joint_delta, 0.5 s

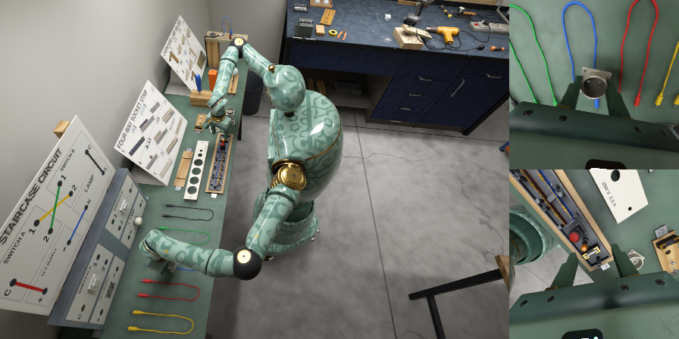R joints 126 36 -119 125 -106 80 -10, 414 -145 84, 0 0 -100, 94 -34 0, 58. L joints 117 73 -114 88 123 -95 27, 501 495 67, 0 1 -100, 27 96 1, 41. Torso joints 231. Base. Camera 219 722 1085, 0 -56 -83, -99 -8 6

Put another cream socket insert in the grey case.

R485611458440472509756508 L530461497746488491520490 T501 B500500500
